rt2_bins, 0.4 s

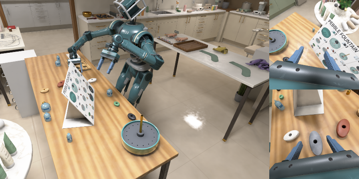R 544 -72 75, 13 66 -74, 98 -19 0, 82. L 511 443 320, 61 26 -74, 39 -92 0, 70. Base. Camera 906 1349 820, -48 -69 -55, -83 55 5

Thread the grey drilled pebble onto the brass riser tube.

0 128 127 116 128 128 129 65 128 128 128 128 128 128 93 128 128 128
